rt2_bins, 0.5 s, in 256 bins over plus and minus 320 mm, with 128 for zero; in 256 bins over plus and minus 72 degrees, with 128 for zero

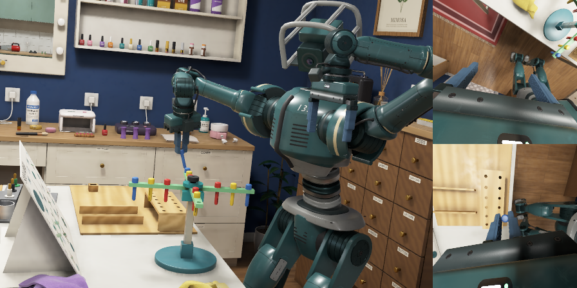R 338 -264 247, -15 -19 -97, -99 -1 15, 15. L 297 349 418, 0 0 -100, 0 -100 0, 110. Base. Camera 1264 1336 603, -54 -82 -17, -84 54 10

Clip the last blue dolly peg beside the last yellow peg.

0 149 177 147 141 116 187 255 128 128 128 128 128 128 0 128 128 128
